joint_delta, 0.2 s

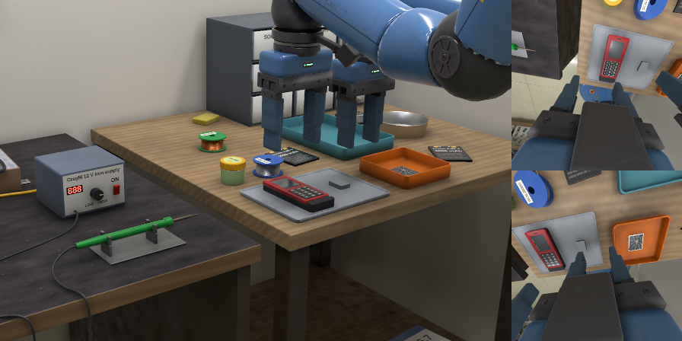R joints -13 16 87 0 -102 28, 521 -111 78, 0 0 -100, -26 -97 0, 44. L joints -20 22 83 -1 -105 5, 537 48 111, 0 1 -100, -26 -97 -1, 62. Torso joints 705. Base. Camera -62 927 439, 57 -75 -34, -79 -61 2

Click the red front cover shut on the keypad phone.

done
